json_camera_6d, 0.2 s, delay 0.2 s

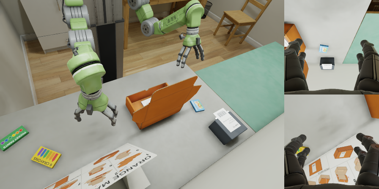R -173 87 603, -12 61 78, 99 13 4, 113, tips 18 -65 146, 18 64 146, -18 65 146, -18 -65 147. L 273 -189 881, 11 83 54, 86 -35 37, 126, tips 18 74 147, 18 -74 146, -18 -74 147, -18 74 147. Base. Camera 1554, 11 -61 -78
{"right": {"position": [-0.173, 0.087, 0.603], "rotation": [0.078, -0.780, 0.621, 0.990, 0.133, 0.042], "gripper": 0.113, "thumb": [0.018, -0.065, 0.146], "index": [0.018, 0.064, 0.146], "middle": [-0.018, 0.065, 0.146], "ring": [-0.018, -0.065, 0.147]}, "left": {"position": [0.273, -0.189, 0.881], "rotation": [-0.496, -0.428, 0.755, 0.862, -0.350, 0.368], "gripper": 0.126, "thumb": [0.018, 0.074, 0.147], "index": [0.018, -0.074, 0.146], "middle": [-0.018, -0.074, 0.147], "ring": [-0.018, 0.074, 0.147]}, "base": [0.000, 0.000, 0.000]}

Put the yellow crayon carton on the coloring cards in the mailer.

{"right": {"position": [-0.175, 0.096, 0.615], "rotation": [0.078, -0.780, 0.621, 0.990, 0.133, 0.042], "gripper": 0.114, "thumb": [0.018, -0.064, 0.146], "index": [0.018, 0.064, 0.146], "middle": [-0.018, 0.065, 0.146], "ring": [-0.018, -0.064, 0.147]}, "left": {"position": [0.271, -0.180, 0.893], "rotation": [-0.497, -0.427, 0.755, 0.861, -0.349, 0.368], "gripper": 0.126, "thumb": [0.018, 0.074, 0.147], "index": [0.018, -0.074, 0.146], "middle": [-0.018, -0.074, 0.146], "ring": [-0.018, 0.074, 0.146]}, "base": [0.000, 0.000, 0.000]}
